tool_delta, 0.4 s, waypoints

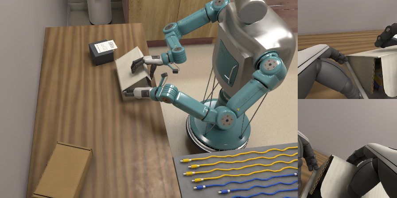R 11 1031 968, -58 78 -25, -81 -58 6, 90, tips 1 -26 114, 21 79 125, 4 80 126. L 12 1078 894, -14 74 66, 98 1 20, 96, tips 13 7 122, 22 -102 125, 4 -106 125. Base. Camera 1940, 5 79 62, 100 -6 0

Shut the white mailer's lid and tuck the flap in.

R500503502500500500506t522490495i500500500m500500500 L490503511495499497489t502505500i493512502m499500501 B499500500
